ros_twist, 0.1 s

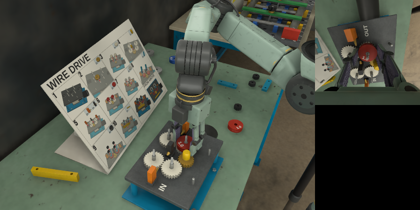R 476 249 935, 0 0 -100, -98 17 0, 47. Base. Camera 299 706 1467, 38 -66 -65, -87 -49 0

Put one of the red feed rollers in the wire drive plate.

twist: {linear: {x: 0.000, y: 0.000, z: 0.000}, angular: {x: 0.00, y: 0.00, z: 0.00}}
gripper: {position: 0.062}
cmd_vel: {linear: {x: 0.000, y: 0.000}, angular: {z: 0.00}}
